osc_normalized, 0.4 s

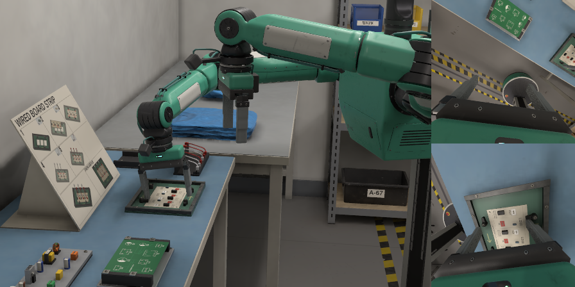R 667 19 29, -15 6 -99, 93 -33 -16, 100. L 582 388 291, 0 0 -100, 0 -100 0, 110. Base. Camera 907 1763 653, -20 -94 -27, -98 20 1

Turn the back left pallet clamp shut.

[0.003, 0.001, 0.022, -0.007, -0.017, -0.001, -0.82, 0.001, 0.002, -0.001, 0.000, 0.000, 0.000, -1.00, 0.000, 0.000, 0.000]
